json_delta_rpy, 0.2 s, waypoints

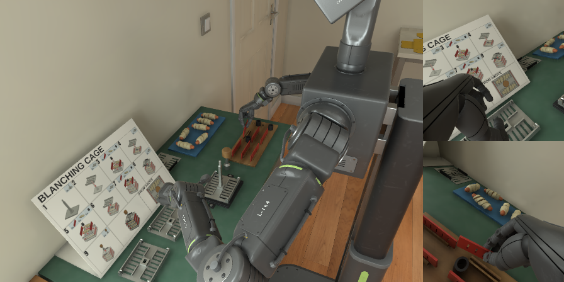R 436 -341 71, -2 25 -97, 99 10 0, 0, tips 13 33 104, 21 44 106, 6 45 105, -8 34 53, -18 33 48. L 447 203 130, 7 -36 -93, -98 17 -14, 18, tips 14 -18 91, 14 -61 92, 5 -36 62, -8 -34 55, -18 -33 50. Base. Camera 15 759 855, 38 -71 -59, -90 -44 -5

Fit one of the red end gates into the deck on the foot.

{"right": {"position": {"x": 1.3, "y": 115.7, "z": 59.1}, "rotation": {"roll": 0.3, "pitch": 0.4, "yaw": 30.8}, "thumb": {"thumb_x": 0.9, "thumb_y": 7.3, "thumb_z": -2.4}, "index": {"index_x": -1.4, "index_y": -4.6, "index_z": -1.6}, "middle": {"middle_x": -0.4, "middle_y": -3.9, "middle_z": -1.8}, "ring": {"ring_x": 0.0, "ring_y": 0.1, "ring_z": -1.0}, "little": {"little_x": 0.1, "little_y": 0.0, "little_z": -1.0}}, "left": {"position": {"x": 0.4, "y": 0.1, "z": -0.2}, "thumb": {"thumb_x": -0.1, "thumb_y": -0.1, "thumb_z": 0.0}, "index": {"index_x": 0.0, "index_y": -0.1, "index_z": -0.1}, "middle": {"middle_x": 0.0, "middle_y": -0.1, "middle_z": -0.5}, "ring": {"ring_x": 0.2, "ring_y": 0.2, "ring_z": -0.9}, "little": {"little_x": 0.2, "little_y": -0.4, "little_z": -0.1}}, "base": {"forward": -0.1, "left": 0.1, "turn_left": 0.0}}
